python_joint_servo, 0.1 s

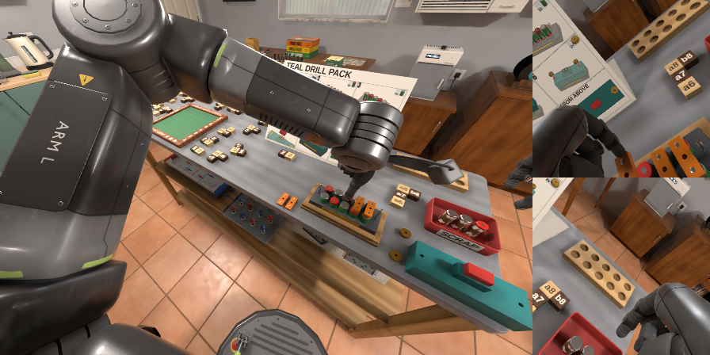R joints 97 72 -61 119 73 -94 53, 458 -336 151, 0 0 -100, 98 -17 0, 21, tips 15 21 124, 15 73 126, 7 43 74, -10 40 66, -21 39 60. L joints 130 8 -110 106 79 -61 86, 458 -79 81, 0 0 -100, -96 29 1, 27, tips 15 -18 125, 15 -75 125, 6 -45 63, -10 -42 56, -22 -42 50. Torso joints 213. Base. Head 18 40. Camera 134 23 418, 64 24 -73, 31 -95 -4
right.servo_j([1.685, 1.255, -1.061, 2.084, 1.276, -1.637, 0.918])
right.gripper.move(0.021)
right.move_thumb(0.015, 0.021, 0.124)
right.move_index(0.015, 0.073, 0.126)
right.move_middle(0.007, 0.043, 0.074)
right.move_ring(-0.010, 0.040, 0.066)
right.move_little(-0.021, 0.039, 0.060)
left.servo_j([2.260, 0.146, -1.928, 1.845, 1.381, -1.064, 1.509])
left.gripper.move(0.027)
left.move_thumb(0.015, -0.018, 0.125)
left.move_index(0.015, -0.075, 0.125)
left.move_middle(0.006, -0.045, 0.063)
left.move_ring(-0.010, -0.042, 0.056)
left.move_little(-0.022, -0.042, 0.050)
torso.move(0.213)
base.move(0.000, 0.000, 0.000)
head.move(0.314, 0.700)

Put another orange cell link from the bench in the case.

right.move_middle(0.006, 0.044, 0.074)
right.move_ring(-0.010, 0.040, 0.065)
left.servo_j([2.221, 0.129, -1.953, 1.853, 1.316, -1.049, 1.561])
left.gripper.move(0.012)
left.move_thumb(0.016, -0.034, 0.122)
left.move_index(0.016, -0.060, 0.123)
left.move_little(-0.021, -0.041, 0.051)
